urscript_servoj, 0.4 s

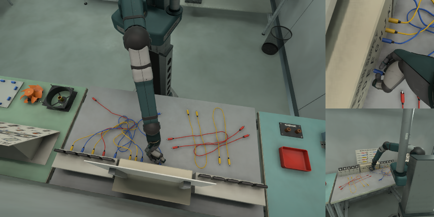R joints -38 80 64 9 132, 607 453 46, 28 79 -54, 20 -60 -78, 8, tips 17 31 106, 18 63 108, 7 43 74. Torso joints 867. Base. Camera 710 534 943, -38 -22 -90, -48 88 -1
servoj([-0.6699, 1.4047, 1.1218, 0.1573, 2.3024])
rq_move(235)
set_thumb([0.017, 0.031, 0.106])
set_index([0.018, 0.063, 0.108])
set_middle([0.007, 0.043, 0.074])
set_torso([0.867])
set_base([0.000, 0.000, 0.0000])

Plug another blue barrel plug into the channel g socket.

servoj([-0.6597, 1.2583, 1.3687, 0.0617, 2.2177])
rq_move(216)
set_thumb([0.017, 0.026, 0.107])
set_index([0.017, 0.067, 0.108])
set_middle([0.007, 0.044, 0.073])
set_base([0.000, 0.000, 0.0002])
